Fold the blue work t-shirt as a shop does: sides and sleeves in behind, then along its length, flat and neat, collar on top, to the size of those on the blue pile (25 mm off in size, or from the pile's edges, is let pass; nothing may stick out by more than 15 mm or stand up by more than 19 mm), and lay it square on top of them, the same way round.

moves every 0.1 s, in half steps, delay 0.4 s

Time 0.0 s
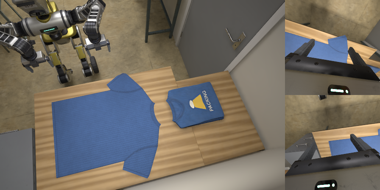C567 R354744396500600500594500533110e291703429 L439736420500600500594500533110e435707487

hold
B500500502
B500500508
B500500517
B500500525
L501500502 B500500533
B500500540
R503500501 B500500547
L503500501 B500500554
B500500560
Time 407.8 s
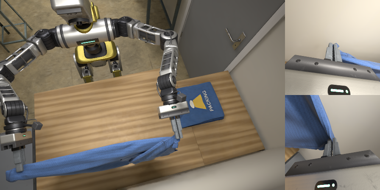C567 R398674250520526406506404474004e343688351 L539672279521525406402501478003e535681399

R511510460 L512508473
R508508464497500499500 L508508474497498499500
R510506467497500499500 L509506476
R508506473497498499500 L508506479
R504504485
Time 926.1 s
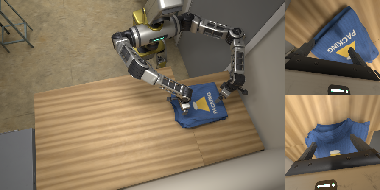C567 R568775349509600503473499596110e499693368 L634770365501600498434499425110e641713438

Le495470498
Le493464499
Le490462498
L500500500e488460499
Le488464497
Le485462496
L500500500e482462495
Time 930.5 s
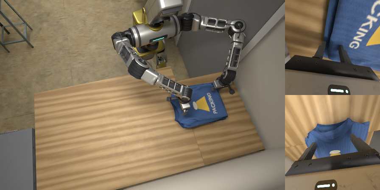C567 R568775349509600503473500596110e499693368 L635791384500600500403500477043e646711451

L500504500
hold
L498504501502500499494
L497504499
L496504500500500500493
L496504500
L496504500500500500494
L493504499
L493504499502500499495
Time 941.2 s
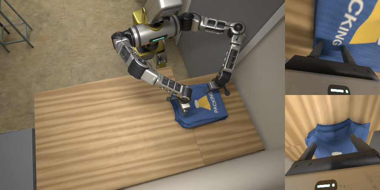C567 R567775349509600503473500596110e499693368 L628791382499600500403499477069e645712448

hold
hold
hold
hold
hold
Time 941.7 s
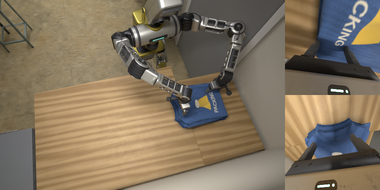C567 R567775349509600503473500596110e499693368 L630791382499600500403499477078e646712449

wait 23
L503502501
L505500502
L505494502501500497500
L505484502500498496500
L503474501
L500466500501500497504
L498460496
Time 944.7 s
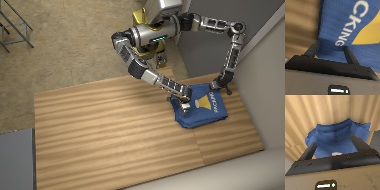C567 R568775349509600503473499596110e499693368 L630791382499600500403499476078e646712449

L494454492500500500512
L487446480497500499500
L479440468496500500510
L471438458495500498500
L470440456495500498509
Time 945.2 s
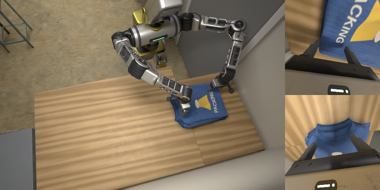C567 R568775349509600503473499596110e499693368 L631782382501600500403501476092e646709450

L471444458493500499500e480470469
L476454465
L487474480
hold
L500500500498500501500
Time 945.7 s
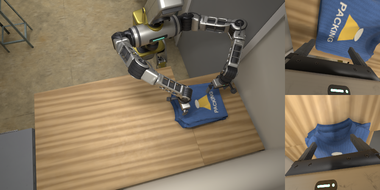C567 R568775349509600503473499596110e499692368 L624766372502600496403501476110e642703445

hold
hold
L506500473
L513498444497500499500
L516498426
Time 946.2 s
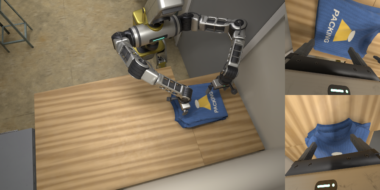C567 R568775349509600503473499596110e499693368 L621761369502600494403501476110e640700441

L519496418496502500500
L517496423496502500500
L514498437495500498500
L507498462
hold
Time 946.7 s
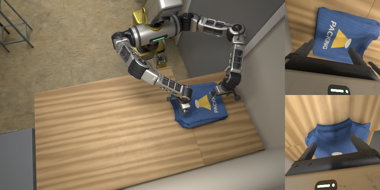C567 R568775349509600503473500596110e499692368 L624760356502600493403501476110e636701433

hold
hold
hold
hold
L514516503503500501486
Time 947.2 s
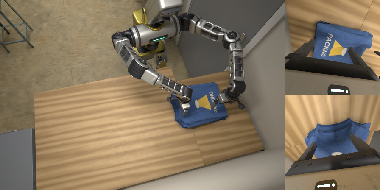C567 R568775349509600503473500596110e499692368 L626760345503599490403501476110e629703423

L530534504503500501466
L543548503505500502500
L548554505505500502479
L548558505505500502500
L551556506504500500487
L544550505503500501500
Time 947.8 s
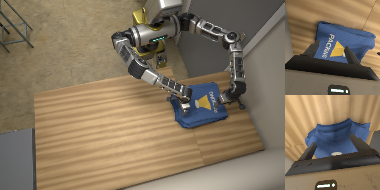C567 R567775349509600503473499596110e499693368 L630763346503600491403500476076e630705423

L534540503503500501500
L518522501
hold
L503498501
hold
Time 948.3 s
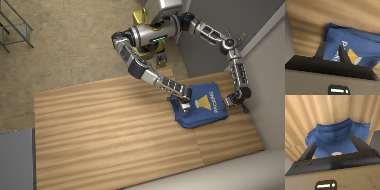C567 R568775349509600503473500596110e499692368 L644779347500600496403499476042e628716419

hold
hold
L500506500
L500512500
L499518498
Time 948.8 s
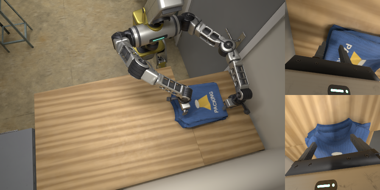C567 R568775349509600503473499596110e499693368 L645781347501600496403500476042e628717419

L497520499
L498522501
L500522500
L502520499
L500520500
L500518500
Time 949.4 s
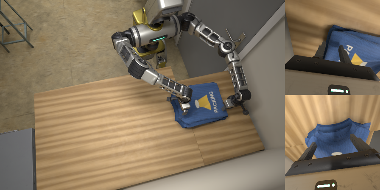C567 R568775349509600503473499596110e499693368 L645784347501600496403500476042e628718419

L500514500
hold
L498504501502500499500
hold
L500502500
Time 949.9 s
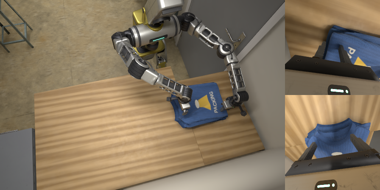C567 R568775349509600503473500596110e499693368 L645790347501600496403500476042e628721418

hold
hold
L500504500
hold
L500504500
